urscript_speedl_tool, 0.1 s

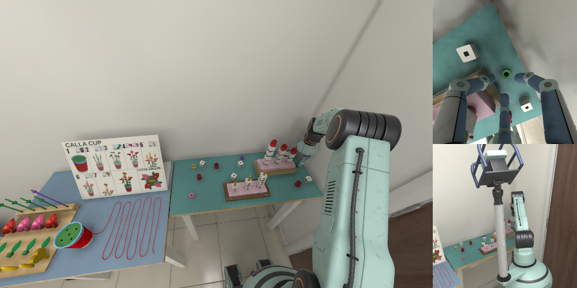R 483 667 516, 7 100 1, 61 -3 -79, 40, tips 0 -28 147, 25 14 146, -25 14 147. Base. Camera 1523, 0 72 69, 100 0 0

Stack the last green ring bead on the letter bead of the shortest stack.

speedl(in_tool([0.003, 0.002, 0.031, 0.00, 0.00, 0.00]), a=5)
rq_move(182)
set_thumb([0.000, 0.000, 0.000])
set_index([0.000, 0.000, 0.000])
set_middle([0.000, 0.000, 0.000])
set_base([0.000, 0.000, 0.00])
